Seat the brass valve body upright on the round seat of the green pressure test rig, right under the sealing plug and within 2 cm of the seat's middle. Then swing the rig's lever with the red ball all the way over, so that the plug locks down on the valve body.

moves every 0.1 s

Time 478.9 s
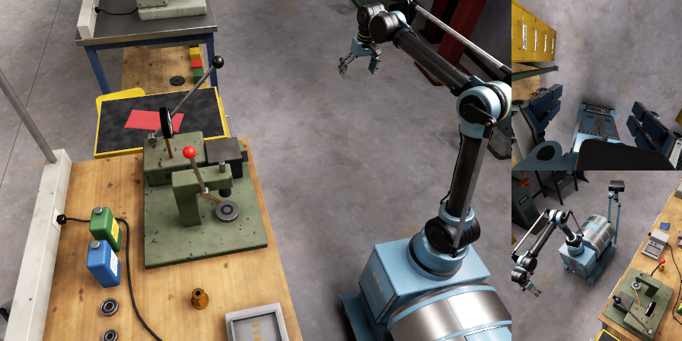C549 R602725579500600500598500520120

R500499499
R496499492501499501500
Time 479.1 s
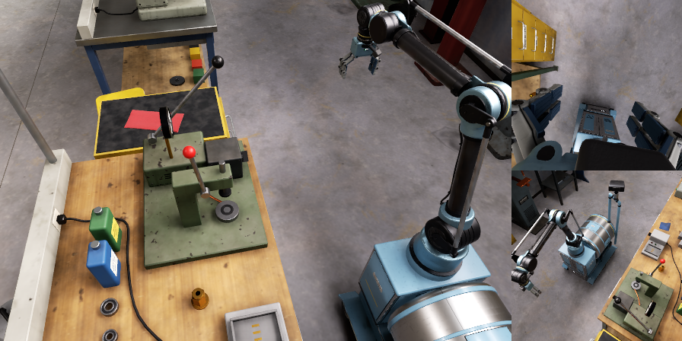C549 R602725579500600500598500520120

R490499482501497502497
R484498470502494503500
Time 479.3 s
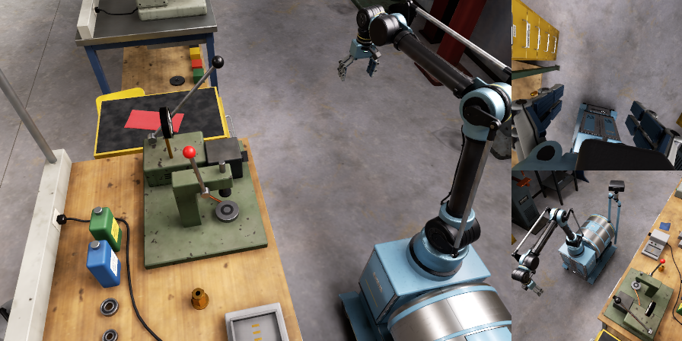C549 R599725574498600501597502523117

R479499462503493504500
R476498455503492504500
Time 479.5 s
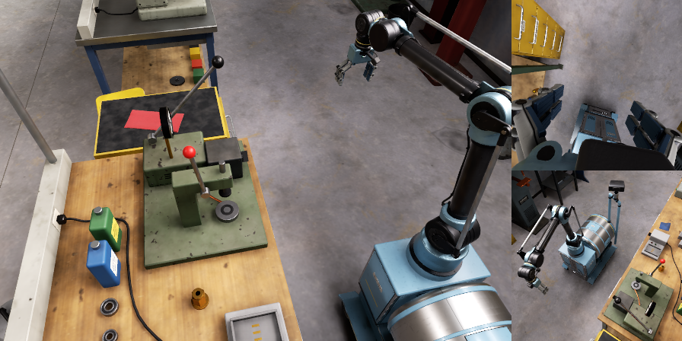C549 R594725566495600504596504529117

R473499452503491505497
R472499450503491505500
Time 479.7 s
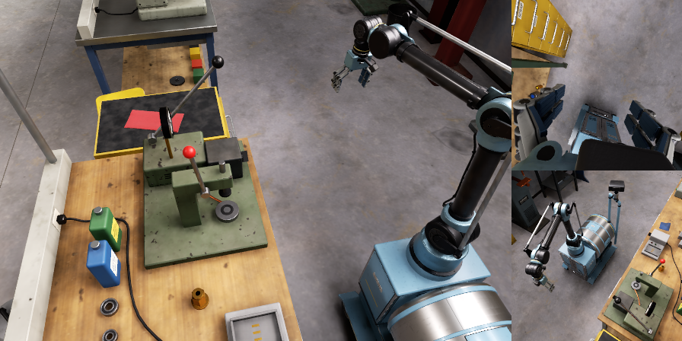C549 R590725558492600505594505534114

R472499450503491506500
R472499450503491506500
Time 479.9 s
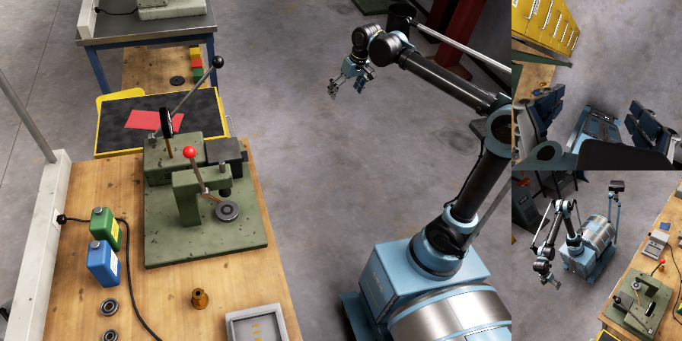C549 R584725548488599507591508540114

R472499450503491506496
R471499450503490505500
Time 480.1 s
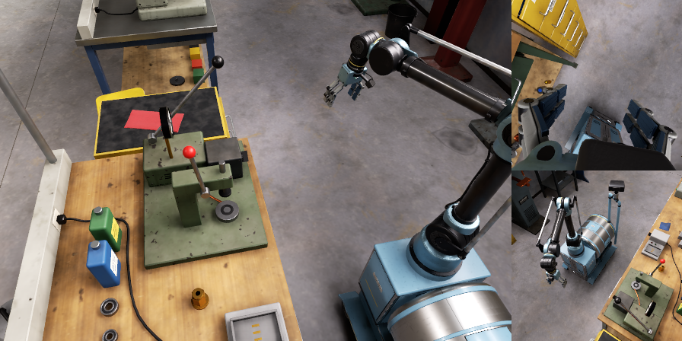C549 R577725535483598509587511548110

R471500450503490505500
R471500449502491506500
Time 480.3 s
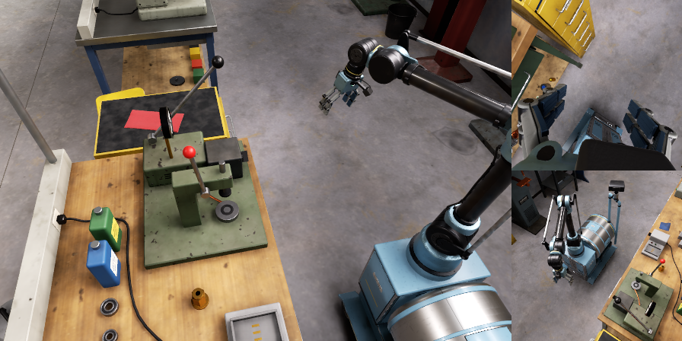C549 R570726524479597510583512554110

R472500449502491506496
R472500450503490506500
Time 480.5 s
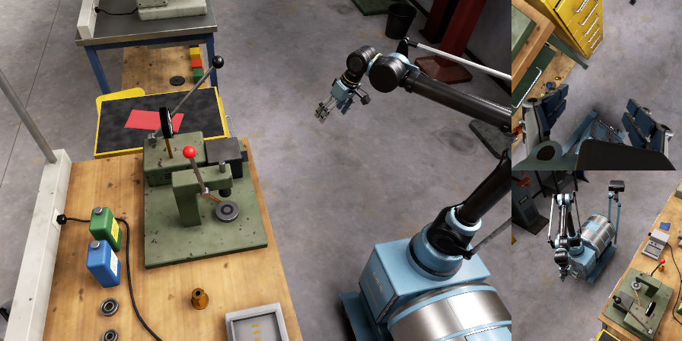C549 R565726514475596511579514560106

R471501450503490506500
R471501450502491506500
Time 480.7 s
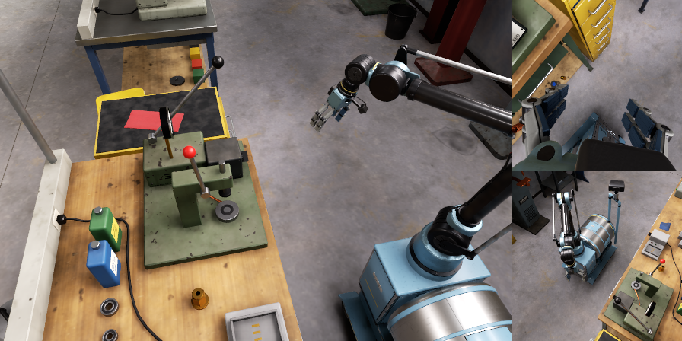C549 R560726506471595511575515564106

R471501450502491505497
R472501450503490505500
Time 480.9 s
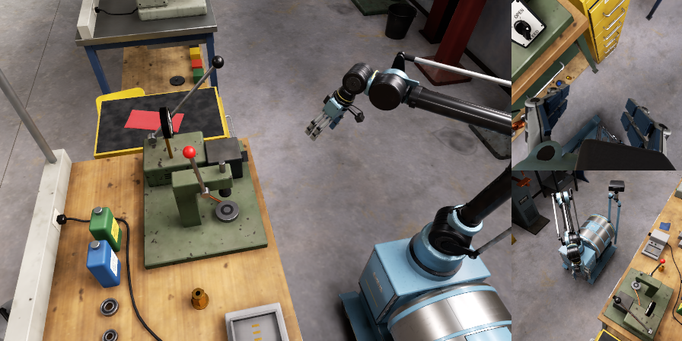C549 R552727493466594511569516571103

R472501449503490506500
R472502449503491506500
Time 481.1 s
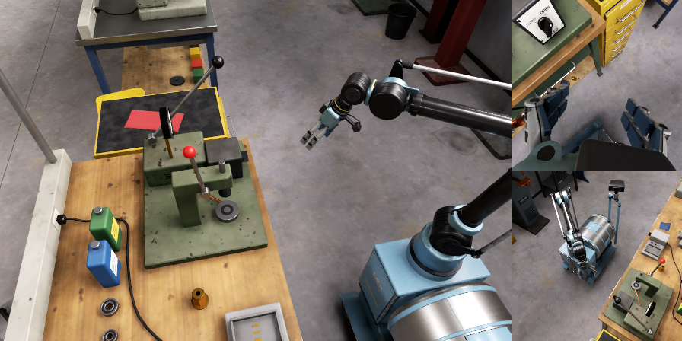C549 R547727483462592511563517576103

R471502450502491506496
R471502450502490506500
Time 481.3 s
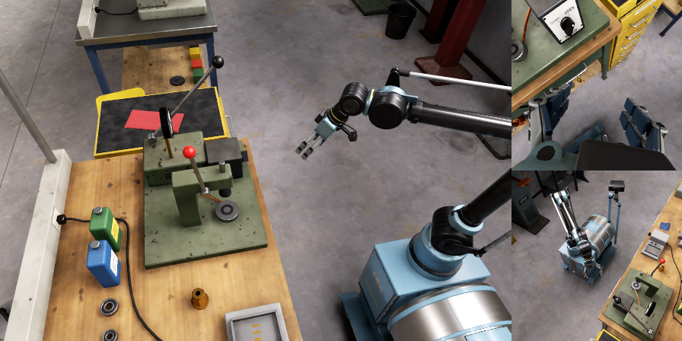C549 R541728472458590511558518580099

R471502450503490505500
R471503449503490505500
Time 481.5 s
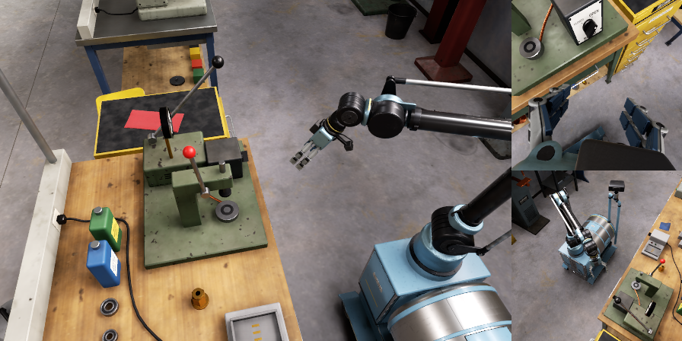C549 R535728462454588510551517584099

R471503449502490506496
R471503450502490506500
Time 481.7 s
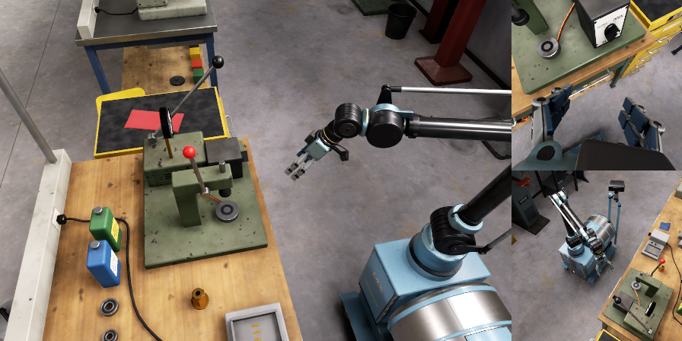C549 R529729451450586508544517588095

R471503450503490505500
R471504449503491505500
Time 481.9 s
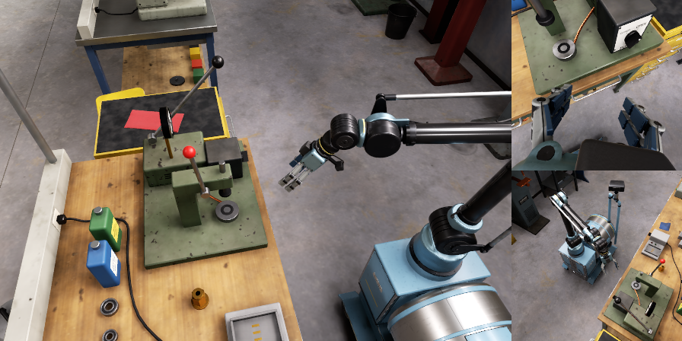C549 R523730441446584507537516591095

R471504449502491505496
R471504450502490505500
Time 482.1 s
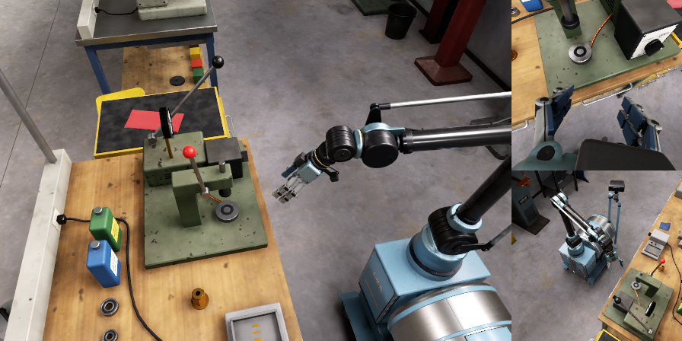C549 R517731430443582505531516594091

R471504450503490506500
R471505449503490506500
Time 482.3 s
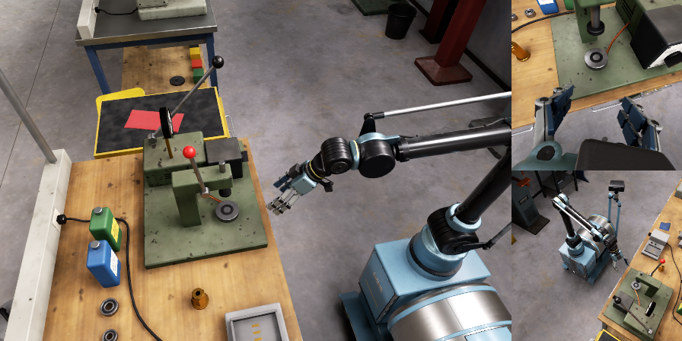C549 R511732420439579503524514596091

R471505449503490505496
R470505450503490505500
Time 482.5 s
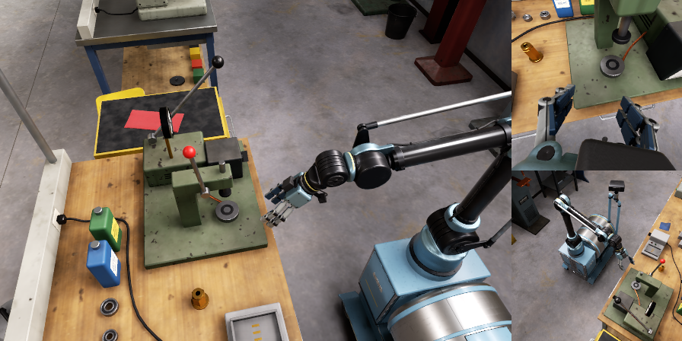C549 R505733409436577501516512598087

R471505450503490505500
R471505450503490505500
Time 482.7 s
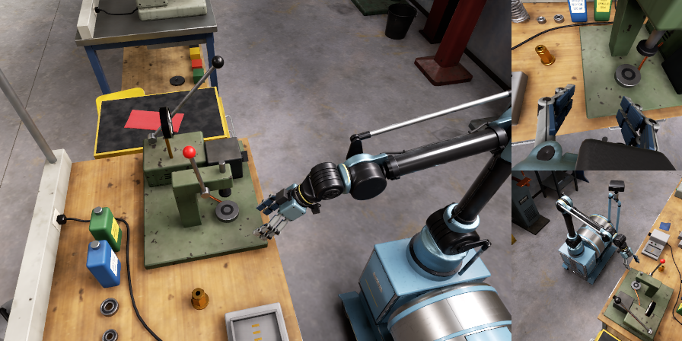C549 R501734402434575499511511599087

R471506449503490505497
R471506449502491505500
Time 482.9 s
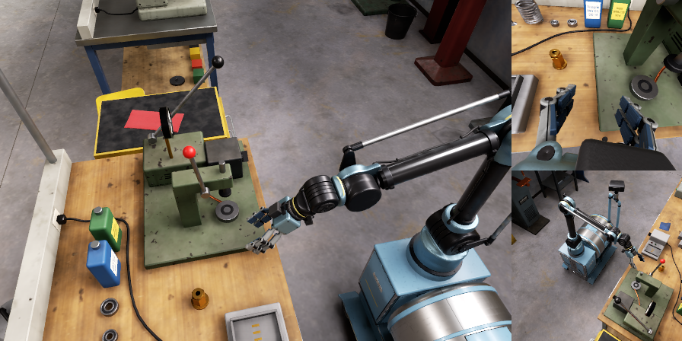C549 R493736389431572495502508600084

R471506450502491505500
R471507450503490505500
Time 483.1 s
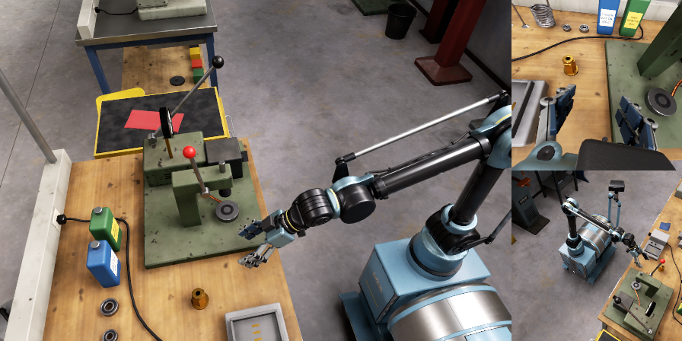C549 R487737378429570492495506600084

R471507450503490505497
R474506454503491505500
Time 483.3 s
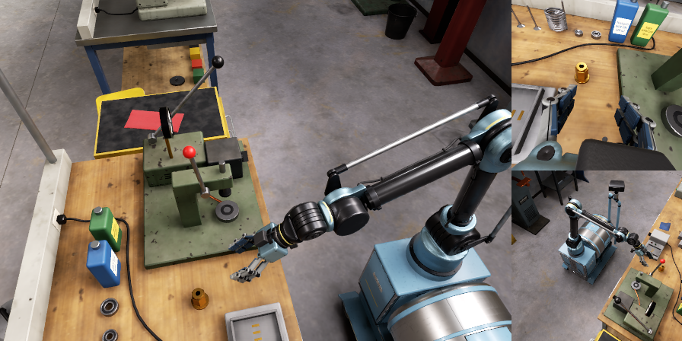C549 R482738368427568489488504599081

R477505460502492505500
R481504468502494504500
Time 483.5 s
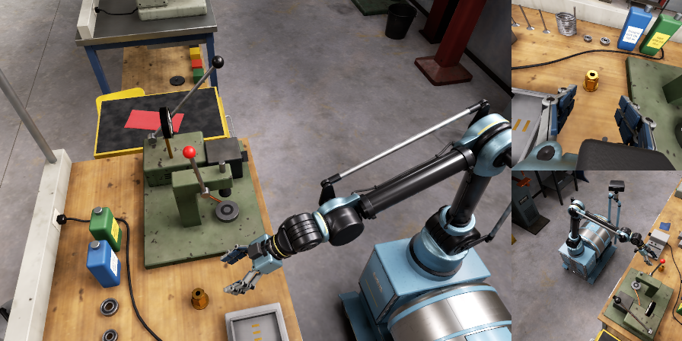C549 R477739360426565486483501599081

R486503476501495502500
R491502484501497501500
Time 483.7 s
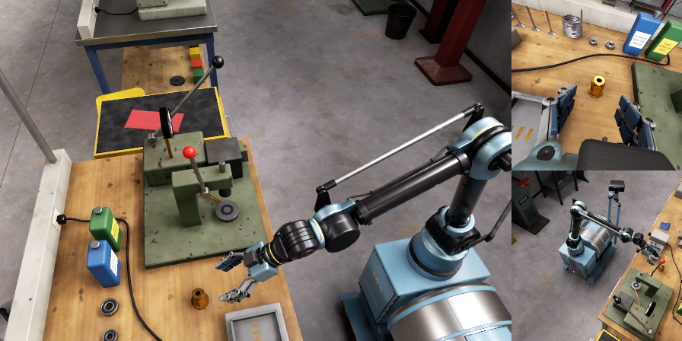C549 R475740356425565484480500598081

R495501492
R498500496500499501500
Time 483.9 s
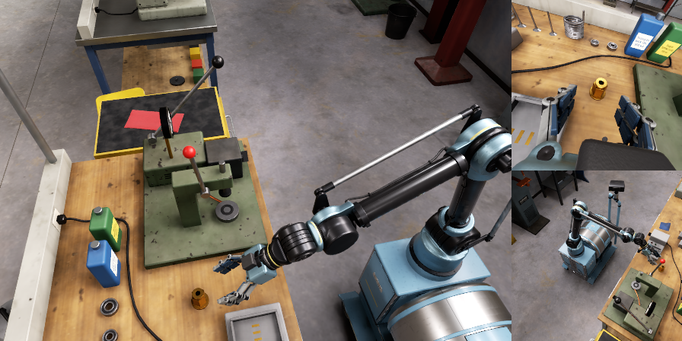C549 R474740355425565485480500598081

hold
R500500498500500500500
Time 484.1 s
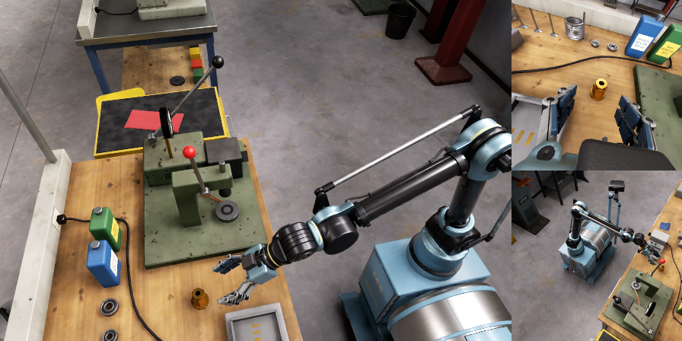C549 R474740355425564484479500598081

hold
R500500499500500500495
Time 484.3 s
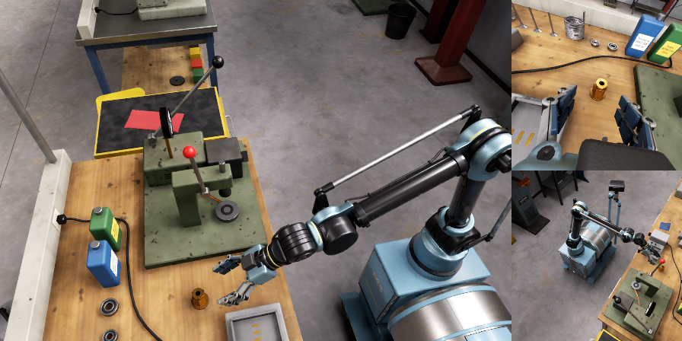C549 R474740355425564484479500598081

R496503499
R488508499500500500489
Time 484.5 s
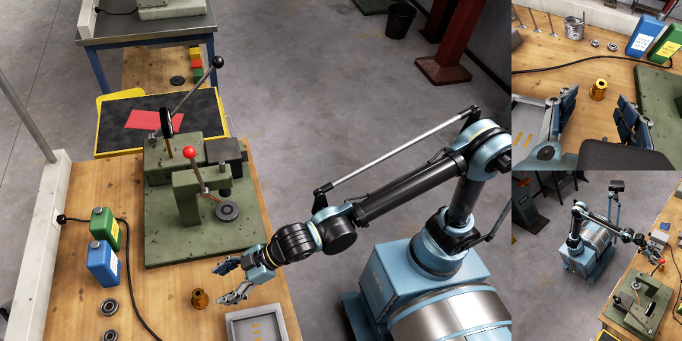C549 R472741354425564484479500598073

R479514498
R472519497500500499493
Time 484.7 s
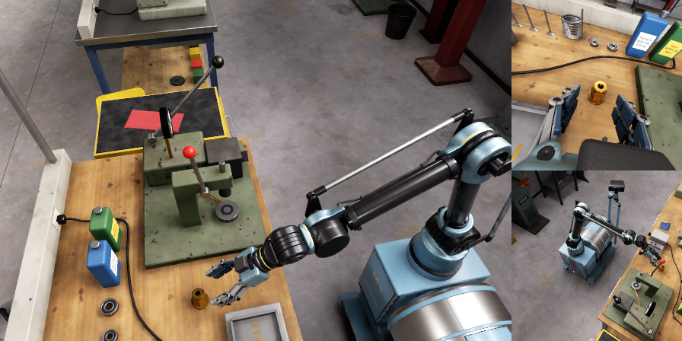C549 R467745354425564484479500598067

R470521496
R471520495
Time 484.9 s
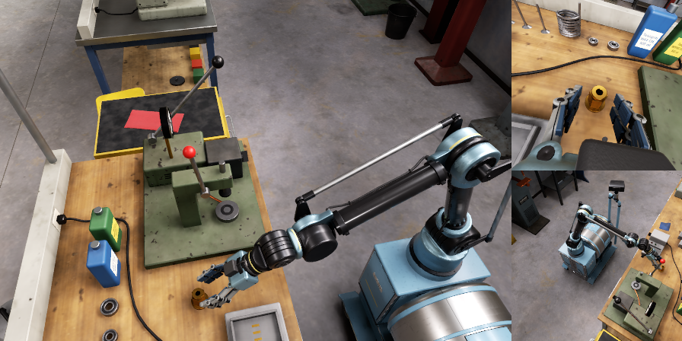C549 R461749354425565484479500598063

R477516495
R483512496
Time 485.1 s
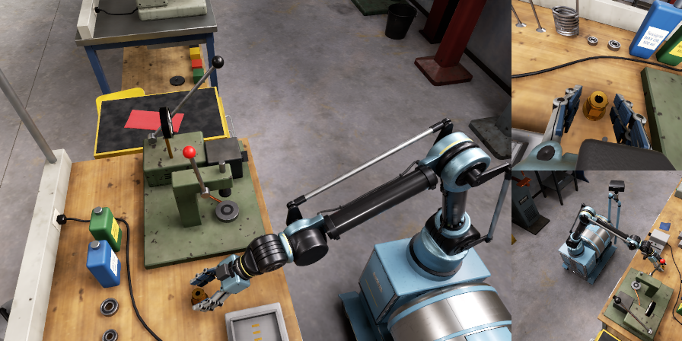C549 R456752353425565484479500598063

R491506497
R497502498500500500497
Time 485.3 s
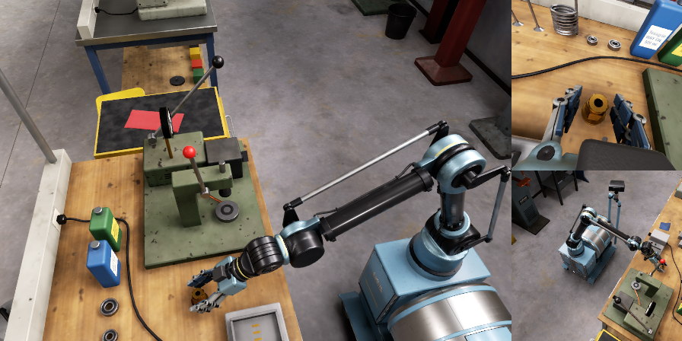C549 R454754353425565484479500598063

hold
R500500499500500500460
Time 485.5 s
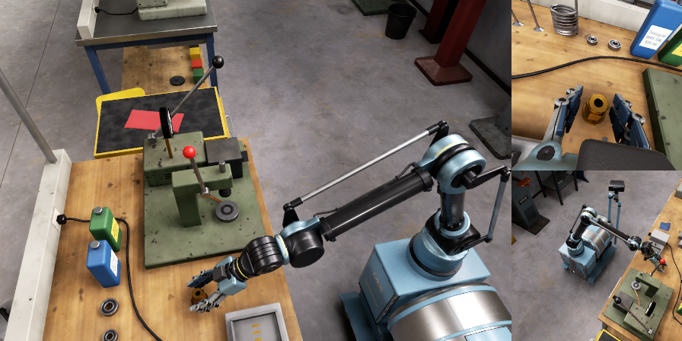C549 R454754353425565484479500598057

R500500499500500500460
R500499499500500500460
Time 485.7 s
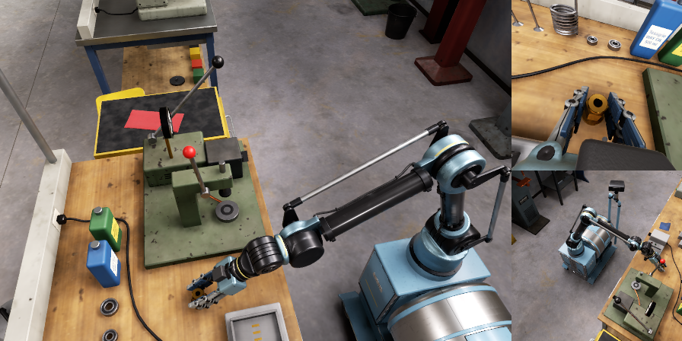C549 R454754353425565484479500598039

R501499498500500500490
R501499498500500500490
R500499498500500500490
R500499499
hold
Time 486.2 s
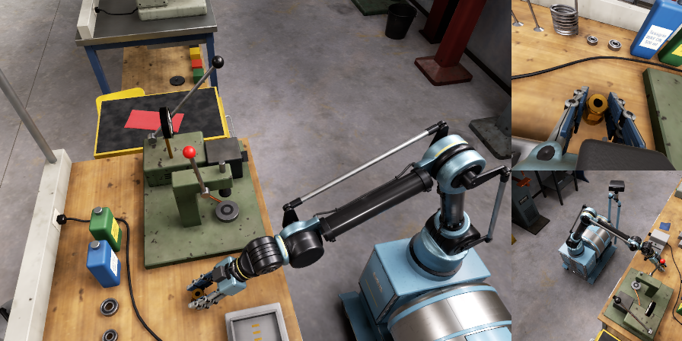C549 R454754352426565484479501598039

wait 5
R501499498
R501498498
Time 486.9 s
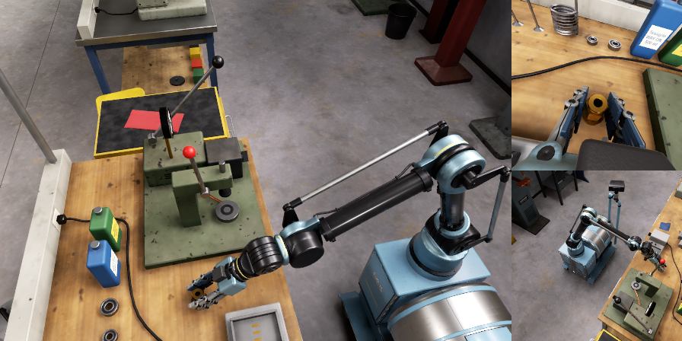C549 R454754352425565484479500598039

hold
hold
R501496499
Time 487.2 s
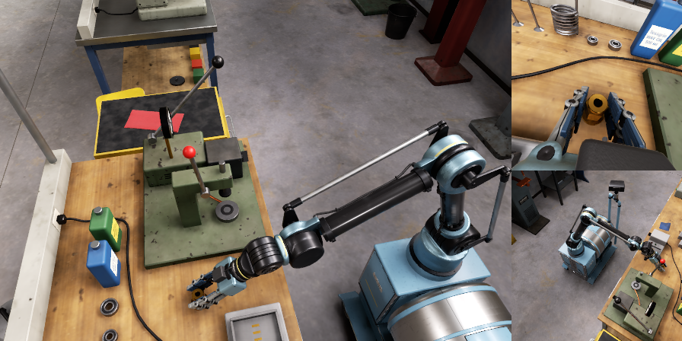C549 R454754352426565484479501598039

R502486502
R505475506
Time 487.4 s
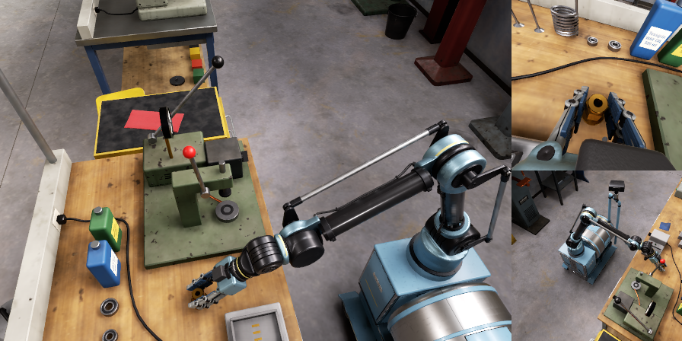C549 R454752353426565484479501598039

R510469514
R516469522
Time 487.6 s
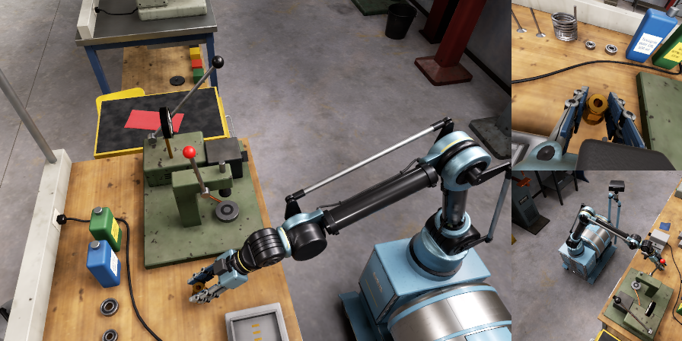C549 R456745355426565484479501598039

R523477533500500501500
R529486541
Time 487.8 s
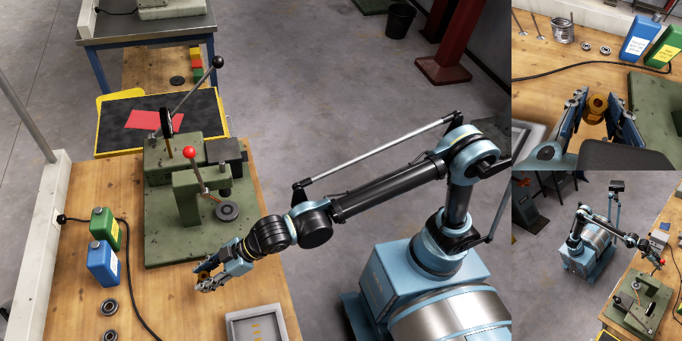C549 R461740362426565484479501598039

R532491545
R533493545
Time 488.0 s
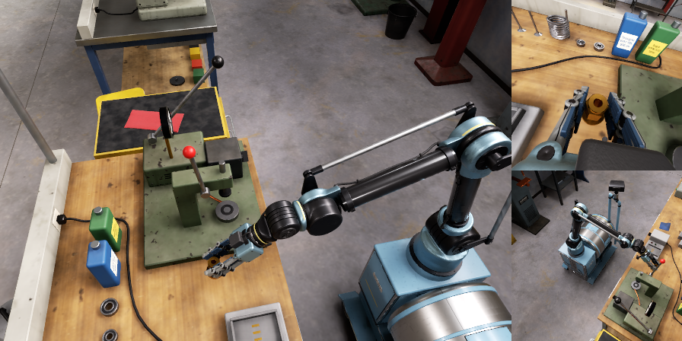C549 R467739372425564483479501598039

R533494545501500500500
R532493545
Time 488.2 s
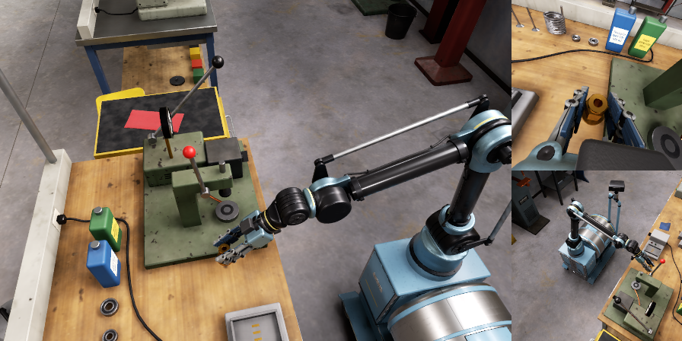C549 R474738382425564483479500598039

R531493545
R530493546
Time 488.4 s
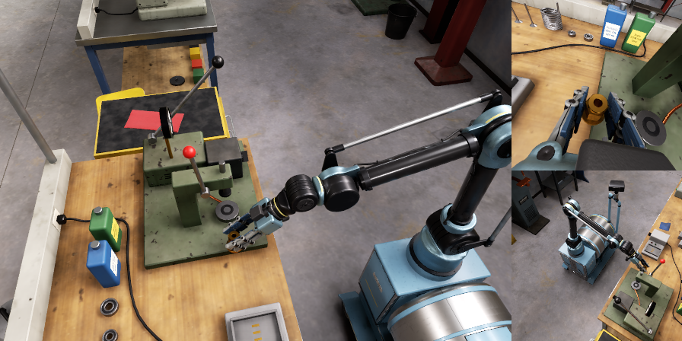C549 R481737392425564483478500598039

R526492549
R520492550
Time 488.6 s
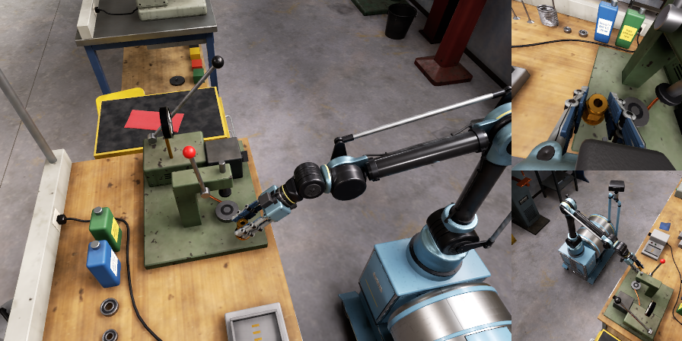C549 R487735403425564483478500598039

R511492549501500501500
R504492547
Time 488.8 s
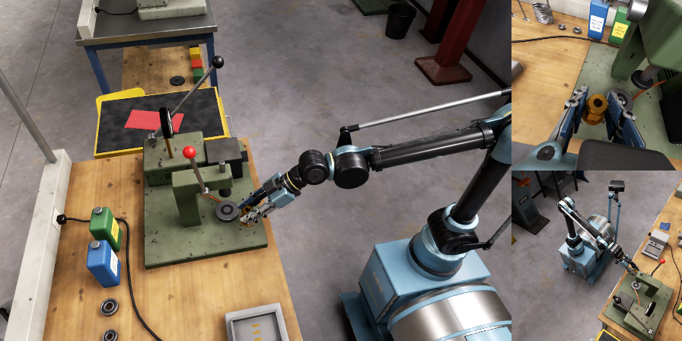C549 R489734413425564483478500598039

R498493539
R496494530
